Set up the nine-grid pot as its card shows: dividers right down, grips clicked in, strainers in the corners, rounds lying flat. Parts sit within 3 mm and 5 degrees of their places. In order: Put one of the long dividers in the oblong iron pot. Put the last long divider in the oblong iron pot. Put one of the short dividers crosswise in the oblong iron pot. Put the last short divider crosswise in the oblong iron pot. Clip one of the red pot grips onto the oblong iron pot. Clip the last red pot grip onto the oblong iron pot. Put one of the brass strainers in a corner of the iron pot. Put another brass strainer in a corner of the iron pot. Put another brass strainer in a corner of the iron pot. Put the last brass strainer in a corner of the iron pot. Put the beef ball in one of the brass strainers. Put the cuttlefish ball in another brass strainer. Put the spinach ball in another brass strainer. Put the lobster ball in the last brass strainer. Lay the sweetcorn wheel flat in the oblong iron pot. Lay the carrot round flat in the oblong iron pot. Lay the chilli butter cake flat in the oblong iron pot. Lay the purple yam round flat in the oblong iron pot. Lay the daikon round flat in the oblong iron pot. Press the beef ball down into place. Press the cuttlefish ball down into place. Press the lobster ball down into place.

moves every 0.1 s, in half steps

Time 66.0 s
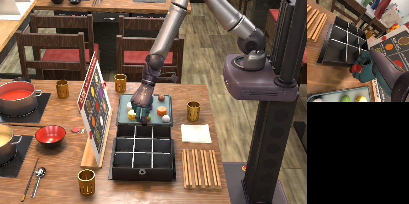C532 R497738605499600498458498409021t515528624i523565625m505564625r489543556l478542551e541612663

hold
Rt502524492i499489496m500489496
Rt501508498i500496499m500496499
Rt500499500i500501500m500501500
Rt500497500i499503500m500503500
Rt500496500i499505500m500505500
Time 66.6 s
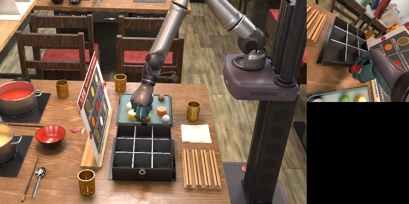C532 R497737605499600498457498410025t515526625i524567626m505566625r489543556l478542551e541611663

Rt500492500i499509500m500510500r500498503l501498504
Rt500494500i500507500m501507500r500499503l500499503
Ri501504500r501498506l501498506
Rt500499500i501500500r500499503l500499503
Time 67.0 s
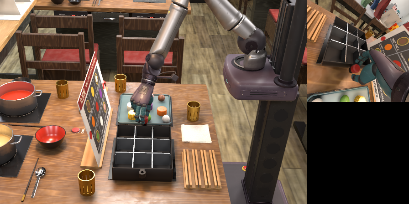C532 R497737605499600498457498410040t515519624i523575626m506574625r490542560l478540554e541611663

Rr500500502l500500503
R503496500t500501500r500500502l500500502
R501478501
R501460504t500499500i500502500m500502500r500500502
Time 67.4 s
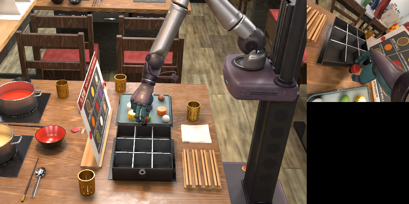C532 R497737605499600498457498410039t515519625i524574626m506574625r490541563l478540558e542610662

R496452514500506500500r500500502l501500501
R491456529500516500500l501500501
R483470547499526501500
R475484562499536501500r500499501e518494551
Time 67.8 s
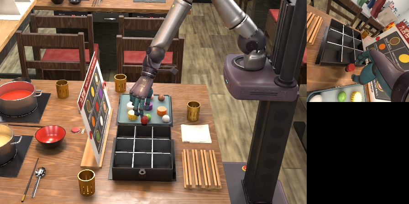C532 R495730608498600498451498413042t515518624i524576626m506576625r490541565l479539559e547605660

R469494579498542504500e514506573
R464498586498546504500r500499501e513516590
R464500586498544504500e514526603
R469500579499538501500e514532603
